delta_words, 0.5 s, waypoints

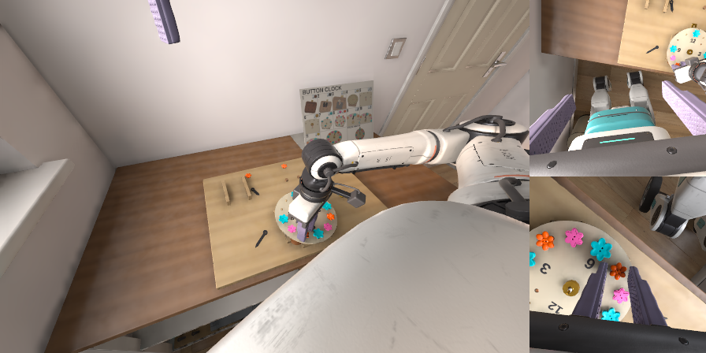R 117 469 254, 4 100 -4, -66 0 -75, 31. L -139 12 152, 0 100 0, 80 0 60, 128. Base. Camera 542, 0 70 72, 100 0 0

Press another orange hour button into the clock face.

R left 40 up 24 away 61 tipaway 1 cw 16 tipleft 1 open 4 L right 0 B500500500
